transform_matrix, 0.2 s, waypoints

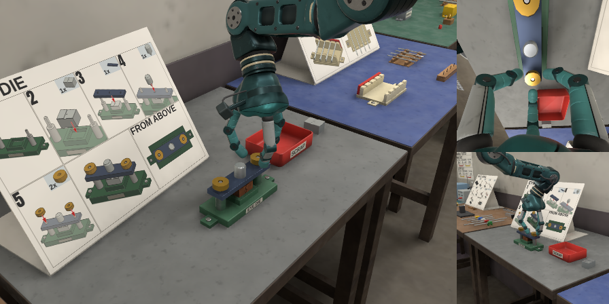R 468 72 84, 0 -1 -100, 95 -32 0, 41, tips 0 -29 153, 25 14 152, -25 14 152. Base. Camera -129 558 549, 70 -49 -52, -57 -82 0
matrix: 0.324 0.946 0.001 0.468 0.946 -0.324 -0.007 0.072 -0.006 0.003 -1.000 0.084; gripper: 0.041; thumb: 0.000 -0.029 0.153; index: 0.025 0.014 0.152; middle: -0.025 0.014 0.152
base: 0.000 0.000 0.000

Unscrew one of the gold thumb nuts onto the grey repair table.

matrix: 0.706 0.709 0.004 0.468 0.709 -0.706 0.000 0.072 0.003 0.003 -1.000 0.083; thumb: 0.000 -0.029 0.152; index: 0.025 0.015 0.152
